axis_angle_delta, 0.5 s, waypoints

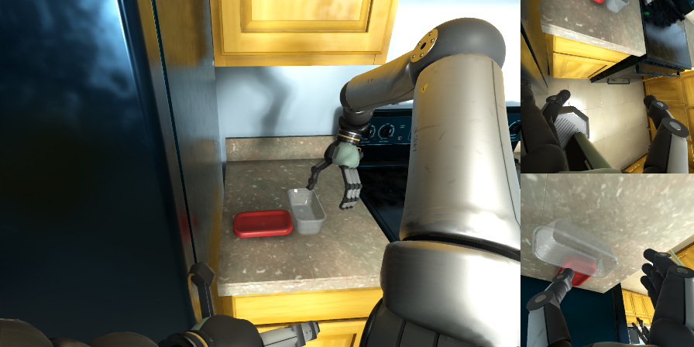R 385 -670 1028, 3 36 -93, -99 12 1, 104, tips 0 -61 146, 23 60 147, 0 60 147, -23 60 147. L 247 -236 1072, 3 -71 -70, -71 -50 48, 112, tips 0 66 145, 23 -103 129, 0 -64 147, -23 -103 129. Camera 114 -72 1452, 57 -66 -50, -76 -66 0

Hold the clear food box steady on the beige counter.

right position: 3.7 0.6 0.2; rotation: -0.15 -0.03 0.99 29.8; gripper: 11.6; thumb: 0.0 -0.7 -0.1; index: 0.0 0.5 0.0; middle: 0.0 0.6 -0.1; ring: 0.0 0.6 -0.1
left position: 3.6 -8.6 -7.6; rotation: -0.32 -0.94 0.09 22.5; gripper: 11.1; thumb: 0.0 0.0 0.0; index: 0.0 0.0 0.0; middle: 0.0 0.0 0.1; ring: 0.0 0.0 0.0
